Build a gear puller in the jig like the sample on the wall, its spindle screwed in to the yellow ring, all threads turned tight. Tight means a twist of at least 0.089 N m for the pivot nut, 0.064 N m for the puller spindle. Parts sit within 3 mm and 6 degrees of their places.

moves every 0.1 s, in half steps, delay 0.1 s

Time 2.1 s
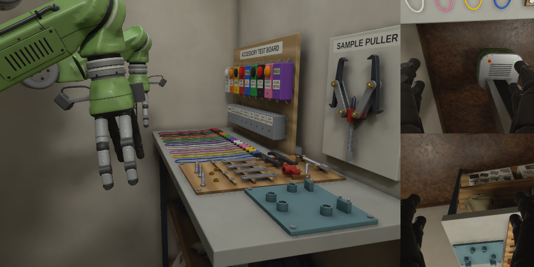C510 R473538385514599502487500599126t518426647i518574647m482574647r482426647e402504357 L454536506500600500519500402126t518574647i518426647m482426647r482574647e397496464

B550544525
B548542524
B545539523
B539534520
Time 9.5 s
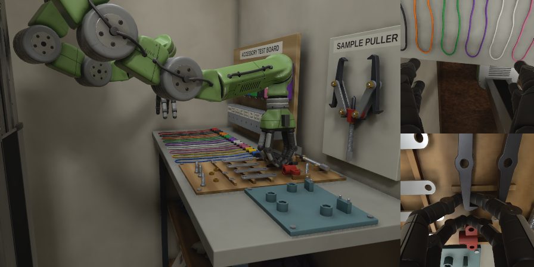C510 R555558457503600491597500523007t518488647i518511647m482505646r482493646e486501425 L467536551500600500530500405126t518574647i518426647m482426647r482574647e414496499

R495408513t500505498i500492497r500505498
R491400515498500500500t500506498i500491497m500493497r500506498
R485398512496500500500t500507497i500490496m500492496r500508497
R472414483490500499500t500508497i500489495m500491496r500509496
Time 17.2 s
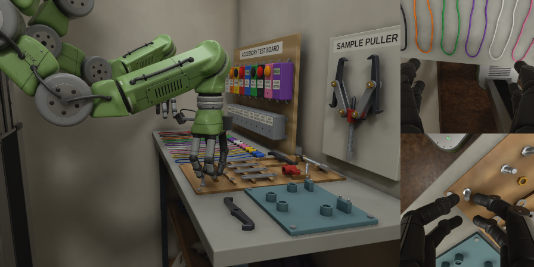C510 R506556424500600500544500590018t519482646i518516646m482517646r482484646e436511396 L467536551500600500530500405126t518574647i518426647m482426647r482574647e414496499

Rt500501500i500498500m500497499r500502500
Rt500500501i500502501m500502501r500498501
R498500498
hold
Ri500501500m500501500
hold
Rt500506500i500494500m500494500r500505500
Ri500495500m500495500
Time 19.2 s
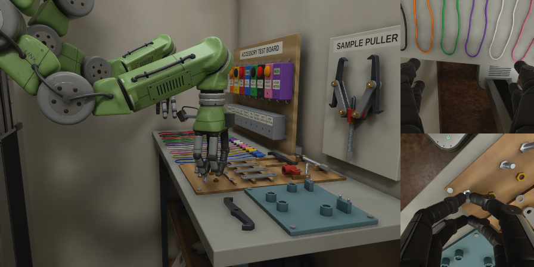C510 R509552422500600500544500590002t518492647i518511647m482506646r482494646e439509397 L467536551500600500530500405126t518574647i518426647m482426647r482574647e414496499

R595486446500504500500
R604490436500504500500
R602492430500504498500
R599490424500504498500
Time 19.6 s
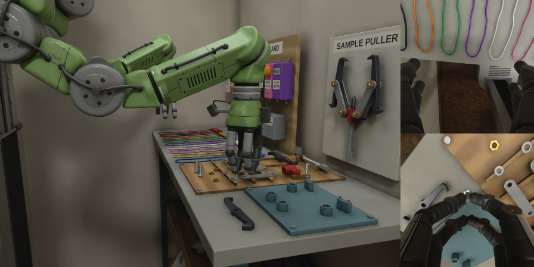C510 R530549410499600500547500588002t518492647i518511647m482506646r482494646e456506398 L467536551500600500530500405126t518574647i518426647m482426647r482574647e414496499

R595490422500506498500
R593488421
R593490421498504498500
R593492421498504498500
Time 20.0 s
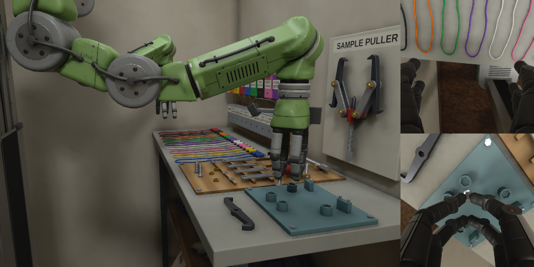C510 R549548394499600501550500587002t518492647i518510647m482506646r482494646e475501395 L467536551500600500530500405126t518574647i518426647m482426647r482574647e414496499

R580500432500506498500
R557516450
R533520471
R513512487
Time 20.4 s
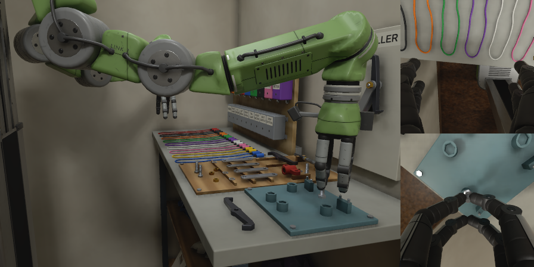C510 R563550383498600501552500586002t518492647i518510647m482506646r482494646e487497390 L467536550500600500530500405126t518574647i518426647m482426647r482574647e414496499

hold
hold
hold
hold
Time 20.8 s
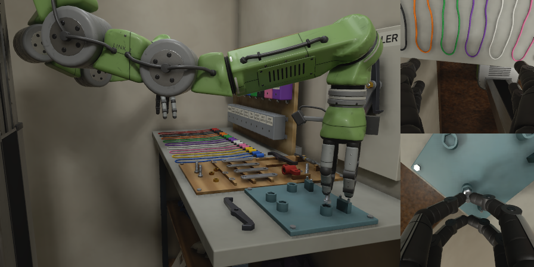C510 R563550382499600500552500586002t518492647i518510647m482506646r482494646e487497390 L467536551500600500530500405126t518574647i518426647m482426647r482574647e414496499

hold
R498500502
hold
hold
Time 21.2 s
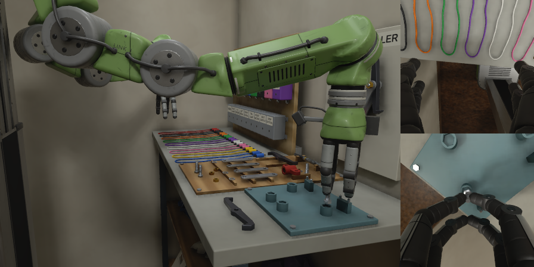C510 R563551383499600500552500586002t518492647i518510647m482506646r482494646e487497390 L467536551500600500530500405126t518574647i518426647m482426647r482574647e414496499

hold
R498504498500504500500
R498510496500506500500
R498512496500506500500
R498510498
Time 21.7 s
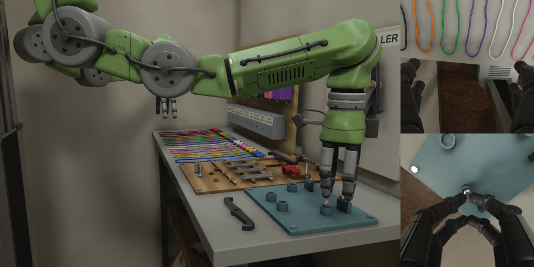C510 R563553382499600500554500584002t518492647i518510647m482506646r482494646e487498390 L467536551500600500530500405126t518574647i518426647m482426647r482574647e414496499

R498508498
R498506500
R498506500
hold
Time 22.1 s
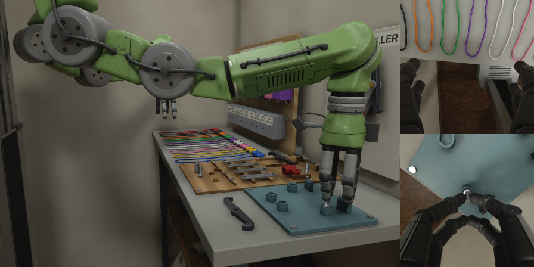C510 R563553382499600501555500584002t518492647i518510647m482506646r482494646e487498390 L467536551500600500530500405126t518574647i518426647m482426647r482574647e414496499

hold
R498502500t500504498i500494497m500496498r500504498
R498500500t499500500i500500501m500499500r500501500
Rt500499500i500501500m500501500r500499500
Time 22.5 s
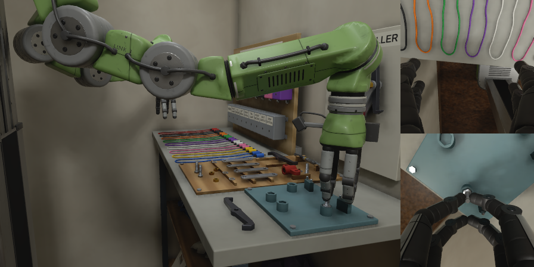C510 R563553382499600501555500584003t518491647i518511647m482506646r482494646e487498390 L467536551500600500530500405126t518574647i518426647m482426647r482574647e414496499

Rt500499500i500502500m500502500r500498500
Rt500498500m500502500r500498500
R494494501t500497500i500503500m500503500r500497500
R485476512t500492499i500507499m500508500r500492500
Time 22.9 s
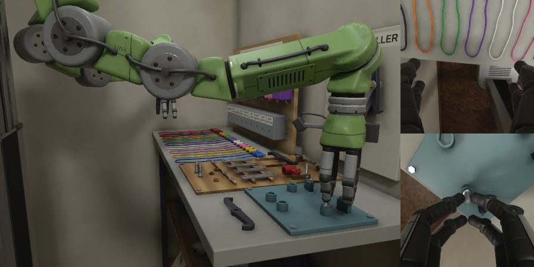C510 R563553382499600500555500584008t518489648i518513647m482509646r482491646e487498390 L467536551500600500530500405126t518574647i518426647m482426647r482574647e414496499

R470460527i500506499m500509500r500491500
R443468556i500503499
R415488581i500501500
R401502596
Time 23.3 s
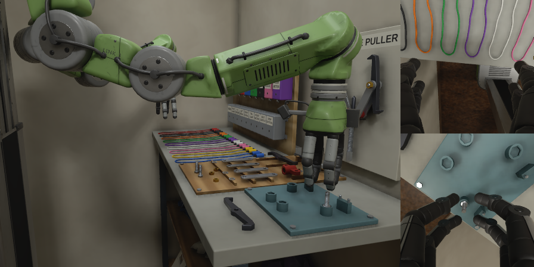C510 R553548393500600500555500584020t518482647i518518646m482517646r482483646e477501394 L467536550500600500530500405126t518574647i518426647m482426647r482574647e414496499

R399504598500498500500
R399506596
R401506596
R401504596
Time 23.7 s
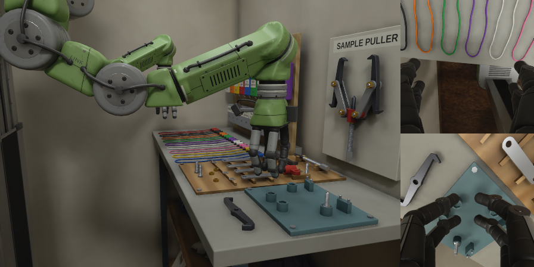C510 R532549412501600500554500584020t518482647i518518647m482518646r482482646e459507400 L467536551500600500530500405126t518574647i518426647m482426647r482574647e414496499

R401504596
R401504596
R403506594500500502500
R417512578
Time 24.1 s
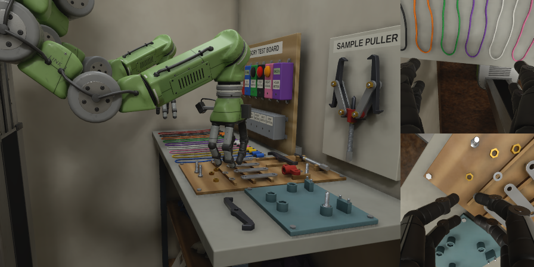C510 R513550432501600499554500584020t518482647i518518647m482518646r482482646e446510401 L467536551500600500530500405126t518574647i518426647m482426647r482574647e414496499

R436514561
R465510532
R487504511
hold
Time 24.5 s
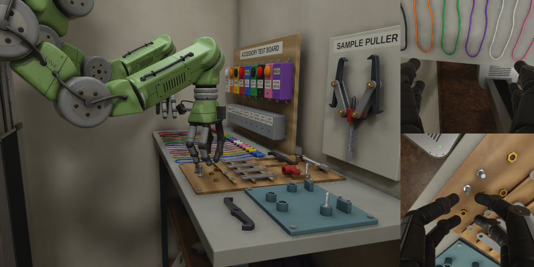C510 R504552440500600499554500584020t518482647i518518647m482518646r482482646e442512400 L467536551500600500530500405126t518574647i518426647m482426647r482574647e414496499

hold
hold
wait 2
R498498496
hold
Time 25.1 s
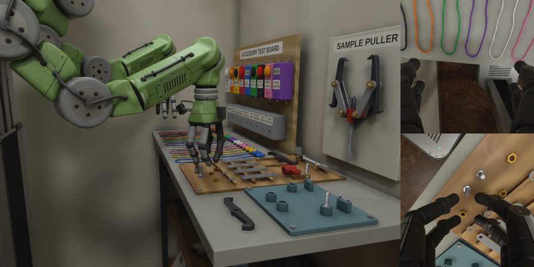C510 R504552440500600500554500584020t518482647i518518647m482518646r482482646e442512400 L467536551500600500530500405126t518574647i518426647m482426647r482574647e414496499

hold
hold
R500510500500498500500
R500520502500496500500
R498522502
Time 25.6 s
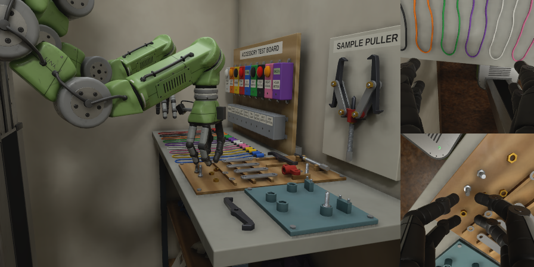C510 R504553440500600500553500585020t518482647i518518647m482518646r482482646e442513400 L467536551500600500530500405126t518574647i518426647m482426647r482574647e414496499

R498518498
R498514498
R500508498
R498504498
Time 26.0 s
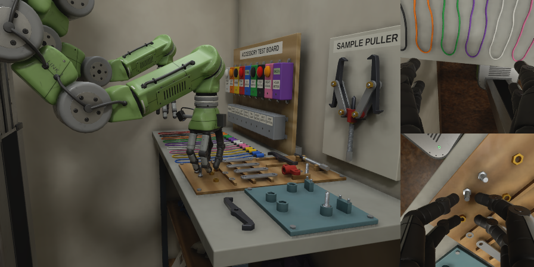C510 R504557440500600500552500585020t518482647i518518647m482518646r482482646e442515400 L467536551500600500530500405126t518574647i518426647m482426647r482574647e414496499

hold
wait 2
Rt500505500i500495500m500496500r500504500
hold
Rt500505500i500495500m500496500r500504500
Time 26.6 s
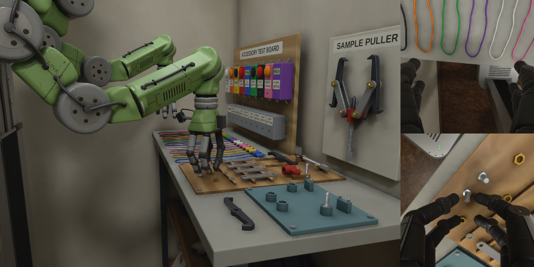C510 R504557440500600500553500585016t518484647i518516647m482516646r482484646e442515400 L467536551500600500530500405126t518574647i518426647m482426647r482574647e414496499

Rt500505500i500495500m500496500r500504500
Rt500505500i500495500m500496500r500504500
Rt500505500i500495500m500496500r500504500
Rt501500500i500499500m500496500r500504500
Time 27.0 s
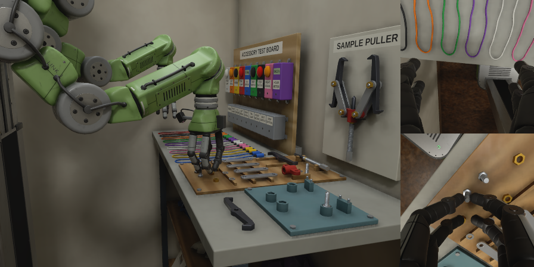C510 R504557440500600500553500585005t518490647i518511647m482511646r482489646e442515400 L467536551500600500530500405126t518574647i518426647m482426647r482574647e414496499

Rt500499499m500496500r500504500
Ri500500499m500495500r500505500
Rm500495500r500505500
Rt500504499i500493498m500496498r500504498
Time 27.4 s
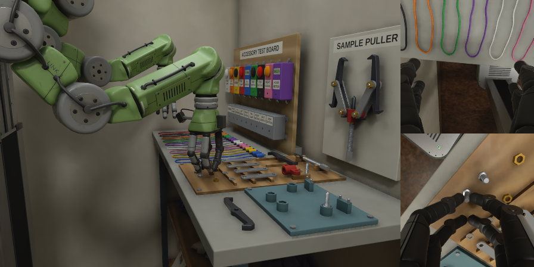C510 R504557440500600500553500585006t518489646i518511647m482507647r482493647e442515400 L467536551500600500530500405126t518574647i518426647m482426647r482574647e414496499

Rt500508497i500488495m500492495r500508495
R505492491500496500500m500492495r500508495
R518478476500490500500i500490496
R537472450500478500500t500507497
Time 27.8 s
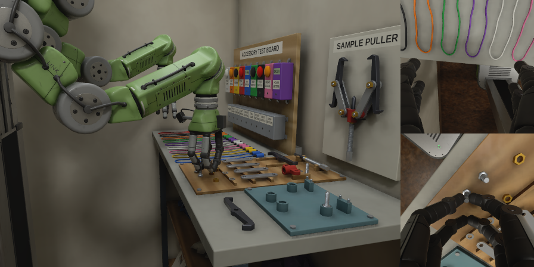C510 R505556439500600500551500586003t518490646i518509646m482506645r482494645e442514400 L467536551500600500530500405126t518574647i518426647m482426647r482574647e414496499

R561476422500466500500
R575482404500458500500
R581484400500454500500
R580484398500454498500
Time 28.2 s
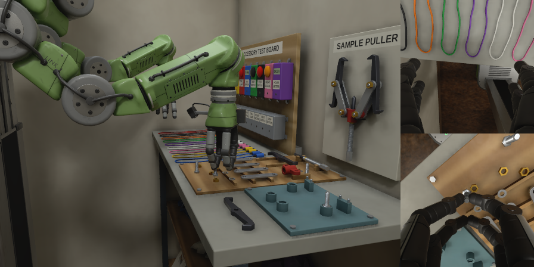C510 R518552424499600500528500596003t518490646i518509646m482506645r482494645e449509400 L467536551500600500530500405126t518574647i518426647m482426647r482574647e414496499

R580484398498454498500
R580484398498454498500
R581484400498454498500
R570494411498458498500
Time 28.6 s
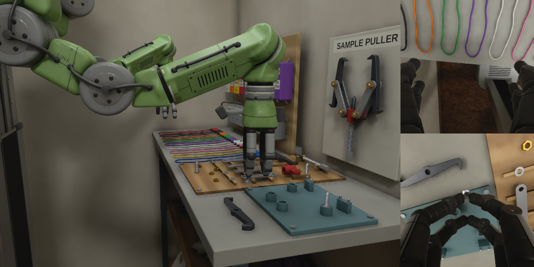C510 R535549403499600500496500600003t518490646i518509646m482506645r482494645e462503396 L467536551500600500530500405126t518574647i518426647m482426647r482574647e414496499

R552512433498468498500
R532518459500480498500
R512512483
hold
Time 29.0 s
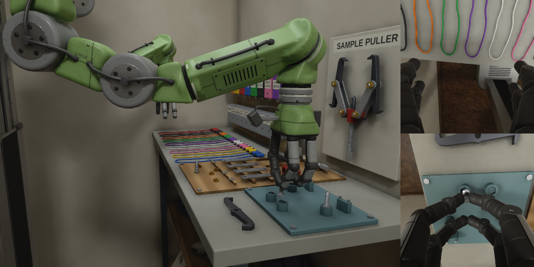C510 R545551390499600500476500597003t518490646i518509646m482506645r482494645e469502394 L467536550500600500530500405126t518574647i518426647m482426647r482574647e414496499

hold
hold
R498498500498500500500
hold
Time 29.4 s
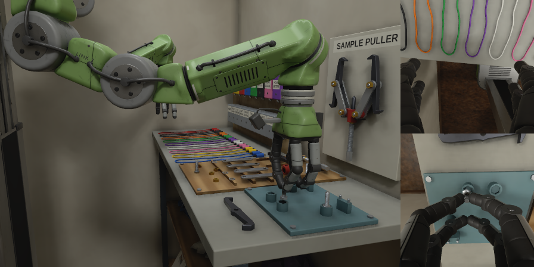C510 R544551390500600500476500597003t518490646i518509646m482506645r482494645e469502394 L467536551500600500530500405126t518574647i518426647m482426647r482574647e414496499

R498502502500496500500
R494506505502492498500
R494510503
R496510500
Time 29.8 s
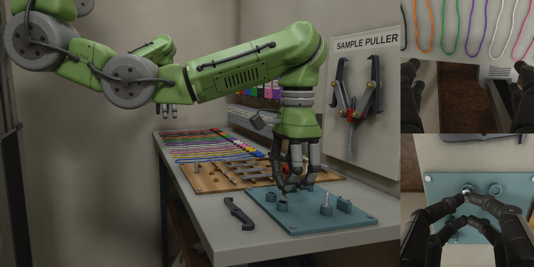C510 R544552391500600500473500596003t518490646i518509646m482506645r482494645e468503394 L467536551500600500530500405126t518574647i518426647m482426647r482574647e414496499

R498508500
R498506500
R498504500
hold
